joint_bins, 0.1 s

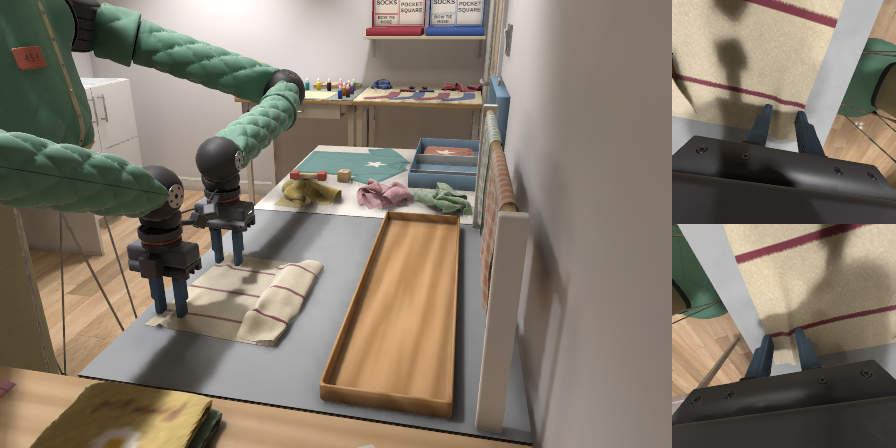R joints 90 64 -124 133 -115 66 -4, 495 -296 13, 0 0 -100, 98 -20 0, 31. L joints 69 21 -97 116 -114 85 -4, 535 -96 14, 0 -1 -100, -98 19 0, 33. Torso joints 717. Base. Camera 875 -1063 494, -11 92 -38, 99 12 -1

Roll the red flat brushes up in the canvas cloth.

128 128 128 128 128 128 128 65 128 128 128 128 128 128 128 64 128 128 128 128
